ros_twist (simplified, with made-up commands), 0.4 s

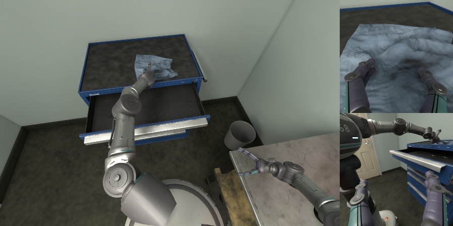R 320 -96 129, -34 94 -7, 94 34 -1, 83, tips 0 -50 96, 8 49 97, -8 49 97. L 522 508 120, 73 47 -50, 49 -87 -9, 64, tips 0 39 96, 8 -37 97, -8 -37 97. Camera 37 39 706, 45 31 -84, 57 -82 0

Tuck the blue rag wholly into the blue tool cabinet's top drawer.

right_twist: {linear: {x: 0.000, y: 0.000, z: 0.000}, angular: {x: 0.00, y: 0.00, z: 0.00}}
right_gripper: {position: 0.083}
right_thumb: {thumb_x: 0.000, thumb_y: 0.000, thumb_z: 0.000}
right_index: {index_x: 0.000, index_y: 0.000, index_z: 0.000}
right_middle: {middle_x: 0.000, middle_y: 0.000, middle_z: 0.000}
left_twist: {linear: {x: -0.001, y: 0.001, z: 0.000}, angular: {x: 0.00, y: 0.00, z: 0.00}}
left_gripper: {position: 0.005}
left_thumb: {thumb_x: 0.000, thumb_y: -0.073, thumb_z: -0.015}
left_index: {index_x: 0.000, index_y: 0.064, index_z: -0.008}
left_middle: {middle_x: 0.000, middle_y: 0.064, middle_z: -0.008}
